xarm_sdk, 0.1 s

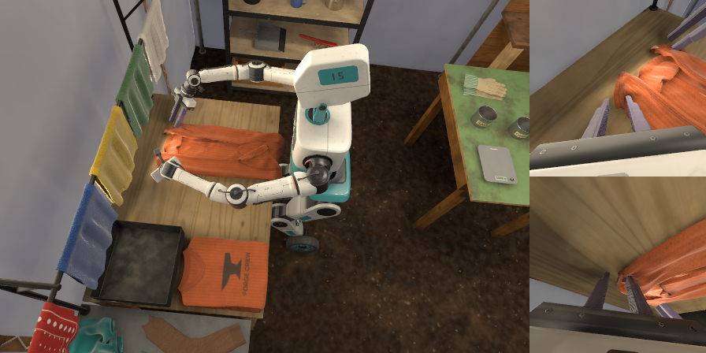R 726 -146 825, 40 44 -80, -66 74 8, 38. L 731 117 824, 39 -45 -81, -67 -74 9, 38. Base. Camera 264 866 2304, -1 -46 -89, -99 -9 6
right.set_servo_cartesian([725.8, -145.5, 824.5, 174.0, 36.1, -141.8])
right.set_gripper_position(253)
left.set_servo_cartesian([731.0, 117.2, 823.8, 173.9, -35.8, -38.6])
left.set_gripper_position(254)
base.move(0.0, 0.0, 0.0)

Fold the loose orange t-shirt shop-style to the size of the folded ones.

right.set_servo_cartesian([727.8, -144.3, 817.5, 174.1, 36.0, -141.9])
right.set_gripper_position(249)
left.set_servo_cartesian([733.0, 115.6, 817.2, 174.0, -35.9, -38.5])
